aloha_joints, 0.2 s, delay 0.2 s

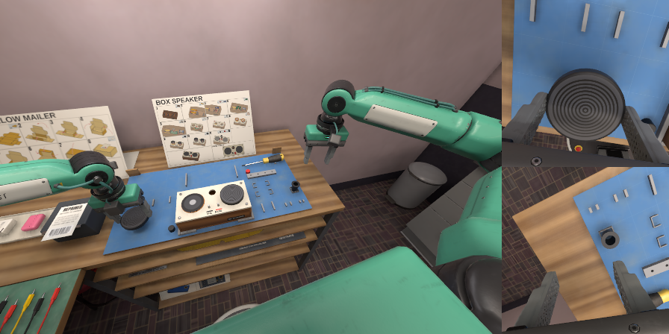R joints 95 73 -87 119 95 -96 -114, 478 -373 184, 0 -1 -100, 33 94 -1, 59. L joints 107 48 -120 114 -86 69 58, 526 234 75, 0 0 -100, -7 -100 0, 80. Torso joints 580. Base. Camera 132 -26 575, 68 -23 -70, -32 -95 0
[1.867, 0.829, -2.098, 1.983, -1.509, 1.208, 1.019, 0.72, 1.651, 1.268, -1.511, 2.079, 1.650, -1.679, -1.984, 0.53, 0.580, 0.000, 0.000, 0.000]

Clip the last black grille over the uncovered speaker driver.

[1.912, 0.648, -2.031, 2.009, -1.464, 1.218, 1.214, 0.63, 1.650, 1.267, -1.511, 2.078, 1.650, -1.678, -1.985, 0.53, 0.580, 0.000, 0.000, 0.000]
